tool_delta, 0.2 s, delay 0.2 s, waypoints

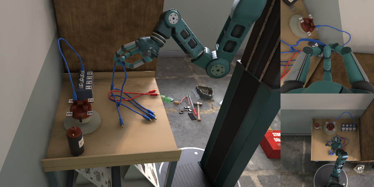R -58 435 759, -90 44 -5, -34 -62 70, 5, tips 0 -9 152, 9 5 153, 11 -7 130. Base. Camera 705, 3 62 79, 100 -5 0

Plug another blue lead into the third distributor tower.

R532531478493505504495t500502499i496498498m500500500 B500500500
